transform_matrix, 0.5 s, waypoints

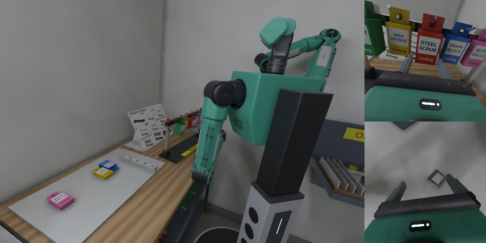R 362 -286 551, 25 -78 -58, 25 63 -74, 110. L 504 181 175, 75 66 0, 66 -75 0, 65. Base. Camera -608 605 608, 91 -27 -31, -25 -96 9
right matrix: -0.934 0.253 0.252 0.362 -0.040 0.627 -0.778 -0.286 -0.355 -0.736 -0.576 0.551; gripper: 0.110
left matrix: -0.003 0.659 0.752 0.504 0.004 -0.752 0.659 0.181 1.000 0.005 0.000 0.175; gripper: 0.065
base: 0.000 0.000 0.000

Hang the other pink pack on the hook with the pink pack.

right matrix: -0.934 0.254 0.252 0.362 -0.040 0.627 -0.778 -0.287 -0.356 -0.737 -0.575 0.551
left matrix: -0.164 0.647 0.745 0.446 -0.163 -0.763 0.626 0.156 0.973 -0.019 0.231 0.201
